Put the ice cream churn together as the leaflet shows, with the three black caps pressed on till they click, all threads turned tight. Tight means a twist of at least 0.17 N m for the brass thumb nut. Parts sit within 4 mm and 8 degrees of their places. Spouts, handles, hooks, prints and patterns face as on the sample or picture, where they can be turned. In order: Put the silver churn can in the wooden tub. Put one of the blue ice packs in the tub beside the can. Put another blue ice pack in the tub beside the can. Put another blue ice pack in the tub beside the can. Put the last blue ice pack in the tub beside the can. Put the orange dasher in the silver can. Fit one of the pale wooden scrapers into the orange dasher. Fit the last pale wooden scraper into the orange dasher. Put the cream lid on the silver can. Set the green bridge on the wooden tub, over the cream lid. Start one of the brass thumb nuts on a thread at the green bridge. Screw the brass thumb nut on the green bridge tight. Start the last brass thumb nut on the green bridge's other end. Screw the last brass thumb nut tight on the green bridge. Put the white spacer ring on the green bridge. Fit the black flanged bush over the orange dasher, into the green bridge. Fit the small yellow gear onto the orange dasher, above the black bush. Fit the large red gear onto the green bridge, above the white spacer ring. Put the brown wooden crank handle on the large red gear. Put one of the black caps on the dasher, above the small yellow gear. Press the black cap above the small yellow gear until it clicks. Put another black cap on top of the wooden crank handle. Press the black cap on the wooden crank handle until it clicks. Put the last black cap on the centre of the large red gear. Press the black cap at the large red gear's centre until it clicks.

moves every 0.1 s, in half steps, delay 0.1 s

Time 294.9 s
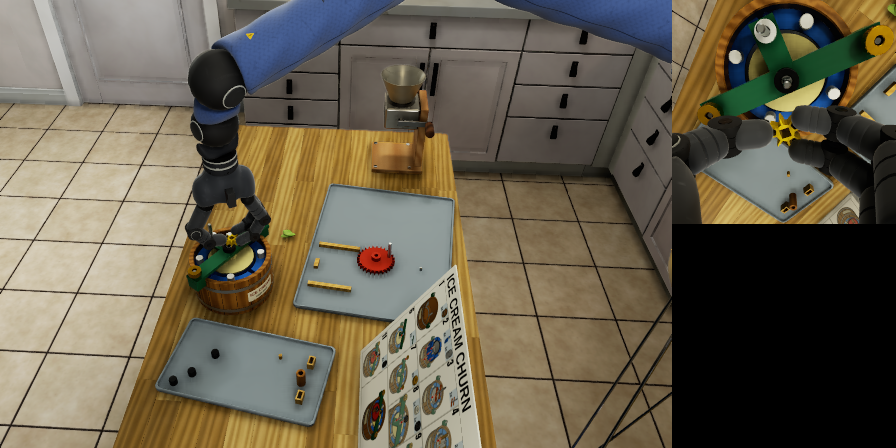C542 R453696457500600499590500543013t500480658i515515660m485515660e547573501

R500502506502500501500
R501498498
hold
R503498497
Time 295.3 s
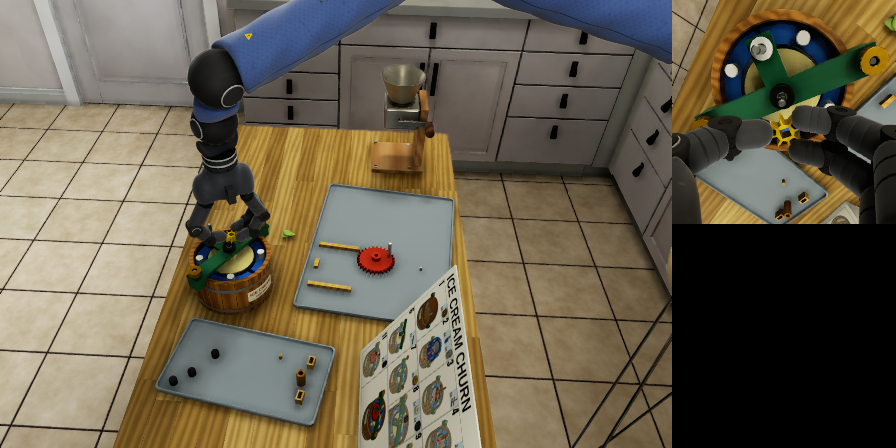C542 R452697460500600500590500544013t500480658i515515660m485515660e547574502

hold
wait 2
R501498498500502500500
R499498502500506500500
R496500505501510498500
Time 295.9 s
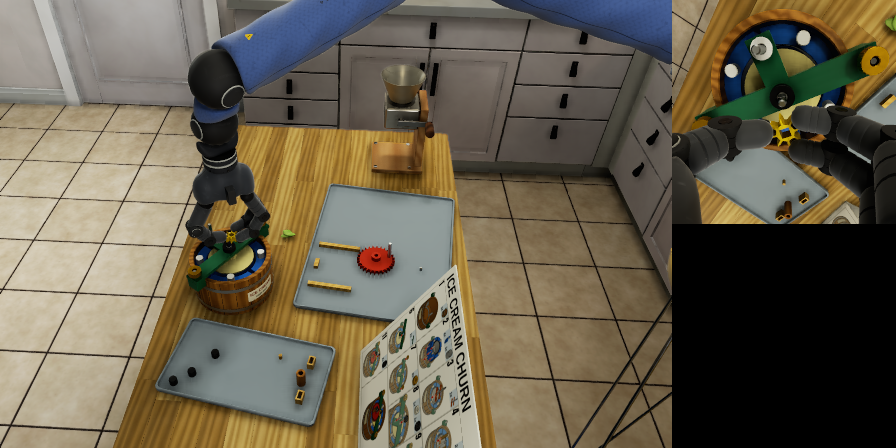C542 R452697460500600500590500543013t500480658i515515660m485515660e547574501

R495500506501510498500
R495502506501510498500
R496500507500510500500
R496502507500510500500
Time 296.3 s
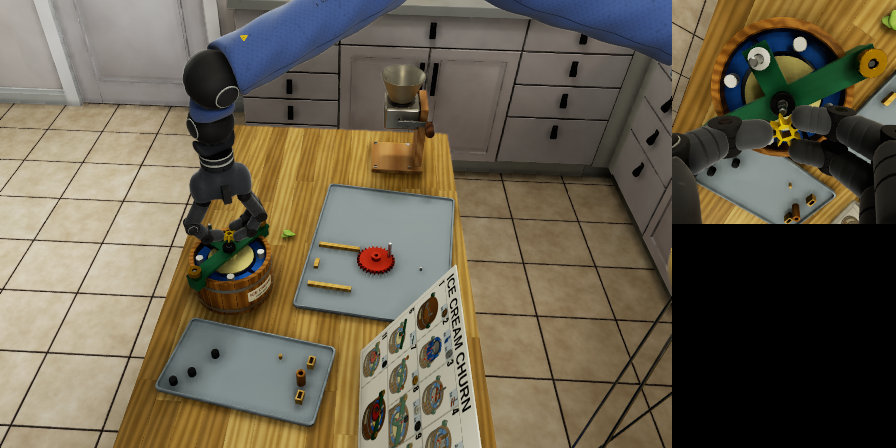C542 R451698461501600500593499537013t500480658i515515660m485515660e546575500

R496502507502510501500
R497504503503508500500
R499504502
R500508497
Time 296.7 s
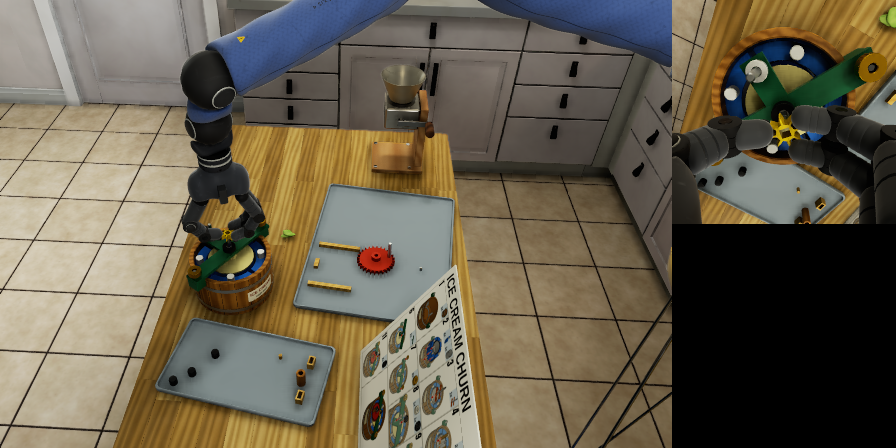C542 R450699463501600501595499530013t500480658i515515660m485515660e546577500

R501508498
R503508497
R504508498
R503510497
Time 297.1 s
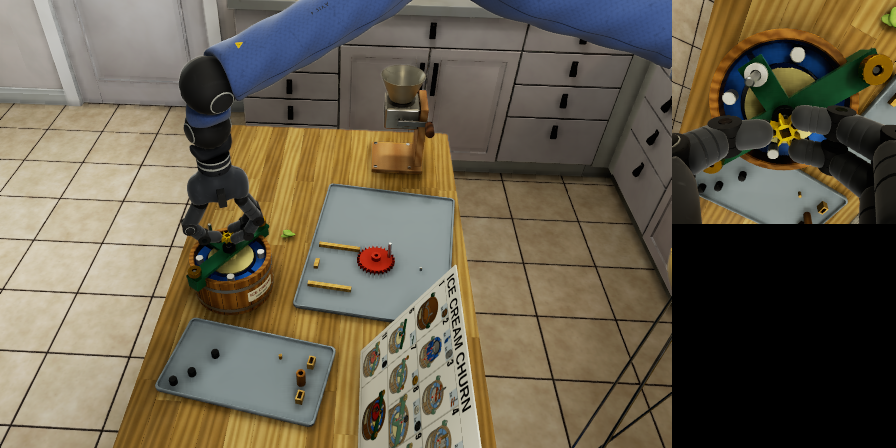C542 R449702463501600501595499530013t500480658i515515660m485515660e545578499

R503510497
R503508497
R503508497
R503506497
